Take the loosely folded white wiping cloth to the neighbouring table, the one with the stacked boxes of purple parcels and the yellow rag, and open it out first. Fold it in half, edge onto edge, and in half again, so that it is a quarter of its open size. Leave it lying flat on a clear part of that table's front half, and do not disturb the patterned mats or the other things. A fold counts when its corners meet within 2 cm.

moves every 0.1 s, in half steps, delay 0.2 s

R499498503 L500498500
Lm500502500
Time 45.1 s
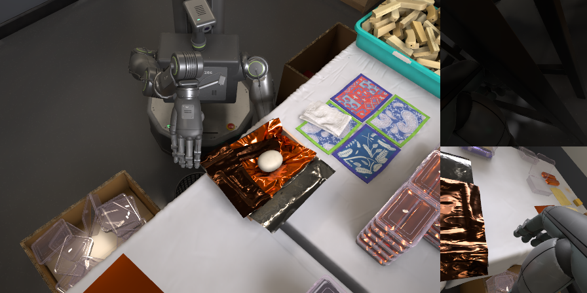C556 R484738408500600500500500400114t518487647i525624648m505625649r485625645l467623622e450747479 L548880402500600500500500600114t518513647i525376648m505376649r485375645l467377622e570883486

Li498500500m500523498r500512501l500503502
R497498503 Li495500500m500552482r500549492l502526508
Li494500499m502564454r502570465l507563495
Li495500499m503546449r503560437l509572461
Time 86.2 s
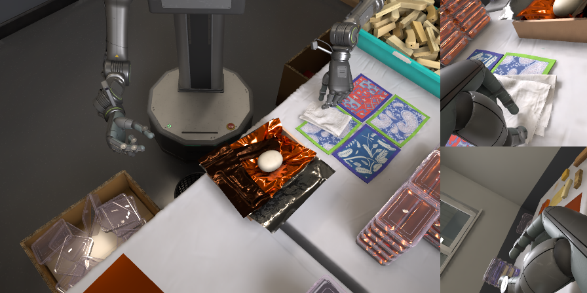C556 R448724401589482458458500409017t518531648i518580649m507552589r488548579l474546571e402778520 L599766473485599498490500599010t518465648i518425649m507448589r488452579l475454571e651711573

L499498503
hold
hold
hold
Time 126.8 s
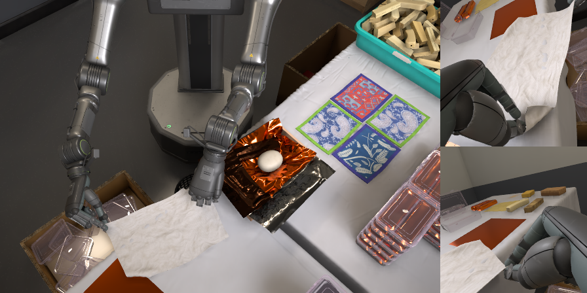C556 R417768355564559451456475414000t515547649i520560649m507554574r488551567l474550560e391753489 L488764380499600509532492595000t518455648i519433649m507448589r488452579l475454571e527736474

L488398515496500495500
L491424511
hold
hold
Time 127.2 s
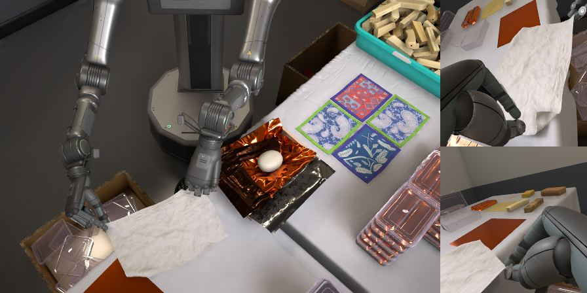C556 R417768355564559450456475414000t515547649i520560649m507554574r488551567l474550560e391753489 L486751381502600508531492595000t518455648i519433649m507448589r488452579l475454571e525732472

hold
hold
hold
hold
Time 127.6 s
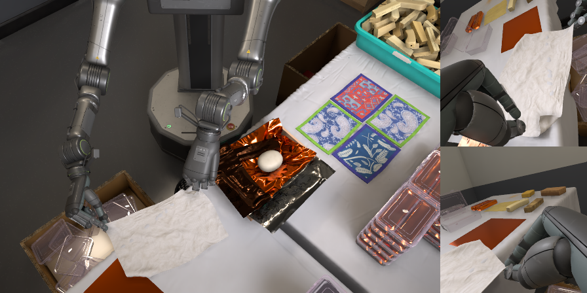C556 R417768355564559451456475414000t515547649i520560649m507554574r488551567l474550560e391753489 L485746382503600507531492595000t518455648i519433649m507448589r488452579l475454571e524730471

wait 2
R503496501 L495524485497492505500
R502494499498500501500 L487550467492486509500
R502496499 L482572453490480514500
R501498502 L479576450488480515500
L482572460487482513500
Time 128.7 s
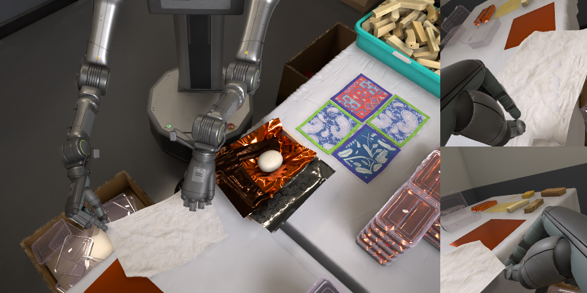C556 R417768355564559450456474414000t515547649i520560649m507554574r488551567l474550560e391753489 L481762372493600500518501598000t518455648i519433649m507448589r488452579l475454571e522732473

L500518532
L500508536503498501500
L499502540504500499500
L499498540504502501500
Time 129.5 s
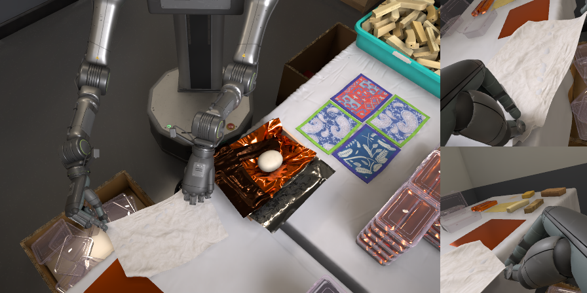C556 R417768355564559450456474414000t515547649i520560649m507554574r488551567l474550560e391754490 L480768381491600502515499599000t518455648i519433649m507448589r488452579l475454571e520742480

L501496540508504506500
L500492536506504506500
L499488534506504506500
R502496506 L499476530504504505500
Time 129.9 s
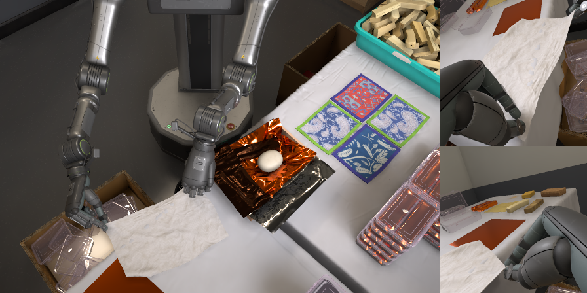C556 R417768355564559450456474414000t515547649i520560649m507554574r488551567l474550560e391754490 L479767388489599506517496599000t518455648i519433649m507448589r488452579l475454571e520746483

R501496508 L500464525
R497498516 L501442521501502502500
R494498525 L502422518496502501500
R491498530 L503406516494502500500
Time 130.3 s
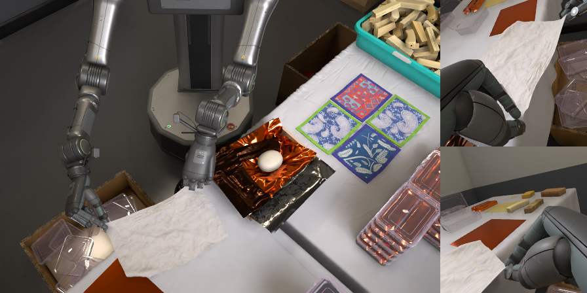C556 R417768355564559450456474414000t515547649i520560649m507554574r488551567l474550560e391754490 L479764392486599508519495598000t518455648i519433649m507448589r488452579l475454571e520748484

R493496534 L505398515492502501500
R491496535500498500500 L505394515491502499500
R493496534 L506400513489502499500
R494496525 L506426511
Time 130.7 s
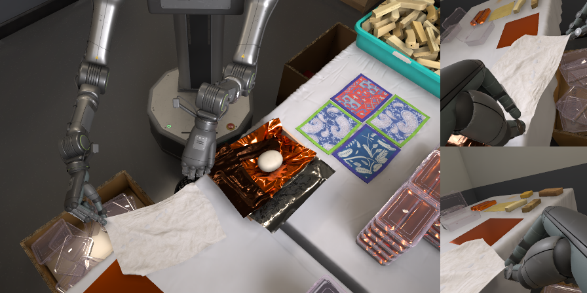C556 R415768360564559450456474414000t515547649i520560649m507554574r488551567l474550560e389757493 L479749394486599504519499598000t518455648i519433649m507448589r488452579l475454571e520745482

L504460507
hold
hold
hold
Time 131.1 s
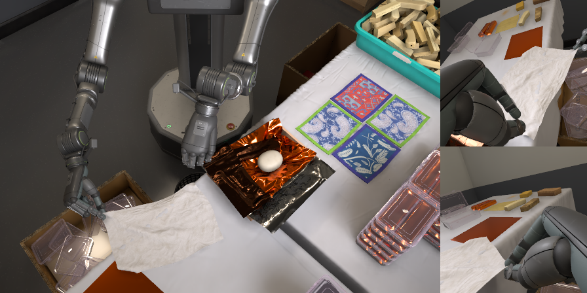C556 R414768363564559450457474414000t515547649i520560649m507554574r488551567l474550560e387759497 L480738396486599500520503598000t518455648i519433649m507448589r488452579l475454571e520741479

hold
R517466494497498497500 L514480504496490512500t500503500i500497500
R533436487496498495500 L525462506491482522500t500507500i500494500
R549410481494498494500 L537448509487476532500t500510500i499491500
R553402482496498493500 L542444511486474534500t500511500i499490500
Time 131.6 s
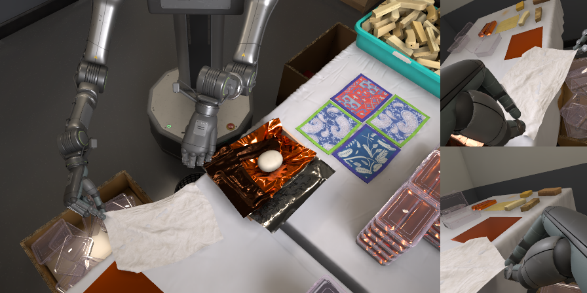C556 R414767363564558451457474413000t515547649i520560649m507554574r488551567l474550560e386759497 L480738396485599500519503598000t518455648i519433649m507448589r488452579l475454571e520741479

R552404485496498493500 L542444511487474536500
R552402485496498493500 L540446512487474536500
R554400486494498494500 L538448513487476536500
R558396489494498494500 L538452513487476536500
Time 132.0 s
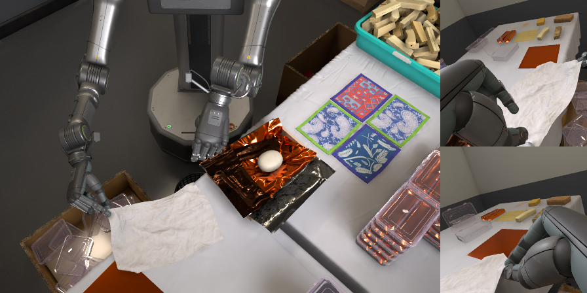C556 R423751360568554450457473414000t515547649i520560649m507554574r488551567l474550560e390754491 L486728396466593488502514599015t518468648i518422649m507448589r488452579l475454571e528746481

R559392495493498492500 L537454511489476535500
R561386499493498492500 L537460511489476535500
R565384504491496492500 L537462511489476535500
R568378507491496492500 L535466511491476535500
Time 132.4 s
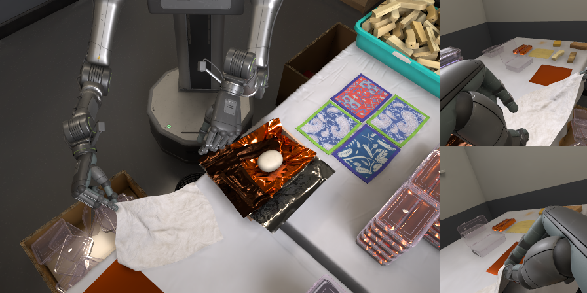C556 R432734358570549449457472414000t515547649i520560649m507554574r488551567l474550560e395750485 L491720397451584476485519597016t518468648i518421649m507448589r488452579l475454571e534750483

R568378509490496491500 L535468511490478533500
R569376510490496491500 L533470510490478533500
R567380511490496491500 L533472510490480533500
R568384513491496492500 L531472511490480533500
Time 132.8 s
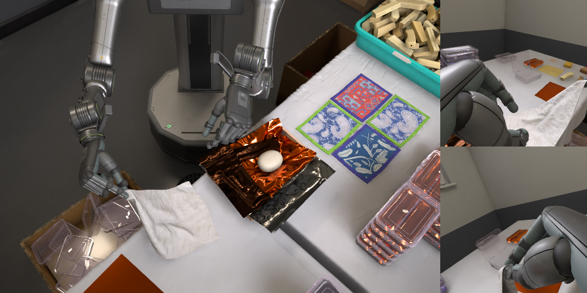C556 R442717358573544448457471415000t515547649i520560649m507554574r488551567l474550560e399746481 L495715398441573465470520593016t518468648i518421649m507448589r488452579l475454571e537753485

R566390516491496492500 L531474511490482533500
R564398521493498492500 L528478509490482533500
R561406526494498494500 L526482508492484532500
R560414528496498493500 L522486508492484532500
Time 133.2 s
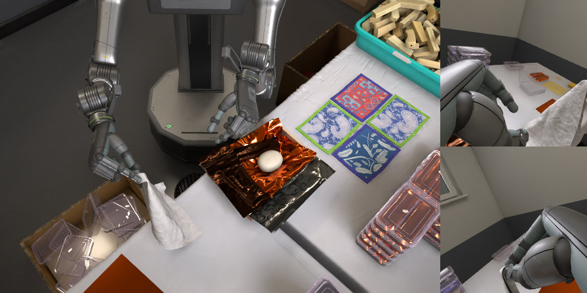C556 R453699360576538448457468415000t515547649i520560649m507554574r488551567l474550560e405740476 L500710399434559454456519588016t518468648i518421649m507448589r488452579l475454571e540757489

R558420529496498493500 L522486508494484532500
R559422531496496493500 L520488508493484530500
R559424531496496493500 L520486508493486530500
R560424533496498493500 L520488508493486528500
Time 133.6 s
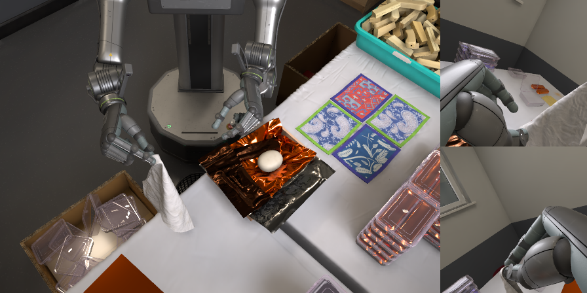C556 R463683364578533447457468416000t515547649i520560649m507554574r488551567l474550560e413735471 L504707400428543445444513582016t518468648i518421649m507448589r488452579l475454571e541762494

R560424533496498493500 L519488506493488528500
R560424533496498493500 L517488507493488528500
R557424531496498493500 L517488507493488528500
R555428530496498493500 L515486508494488525500
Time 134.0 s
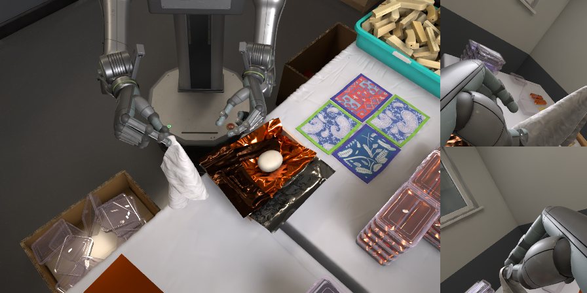C556 R472672369580530448457468416000t515547649i520560649m507554574r488551567l474550560e419732469 L507704400427530438437507578016t518468648i518421649m507448589r488452579l475454571e541764497

R539446523 L513490506496492518500
hold
hold
hold
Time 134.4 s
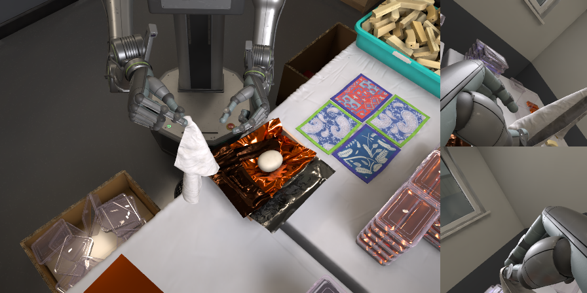C556 R481661373582525448457467416000t515547649i520560649m507554574r488551567l474550560e426727467 L510702401428518433432501573016t518468648i518421649m507448589r488452579l475454571e540767500

hold
hold
hold
hold
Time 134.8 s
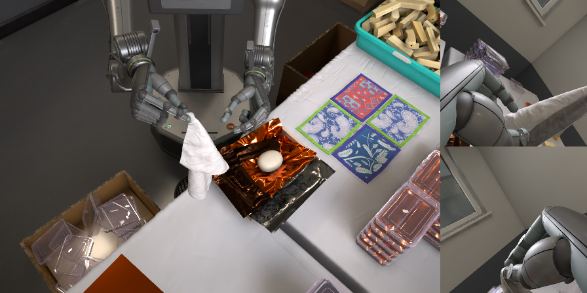C556 R482659373582525448457467416000t515547649i520560649m507554574r488551567l474550560e427726467 L510702401428516433432500573016t518468648i518421649m507448589r488452579l475454571e540767501

L496498501
hold
hold
hold
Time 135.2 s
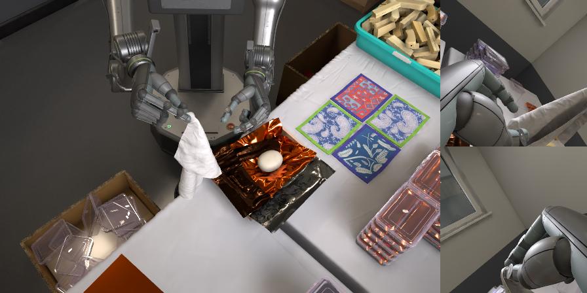C556 R482659374582525448457467416000t515547649i520560649m507554574r488551567l474550560e427726467 L510702401428516433432500573016t518468648i518421649m507448589r488452579l475454571e540767501

hold
hold
hold
hold
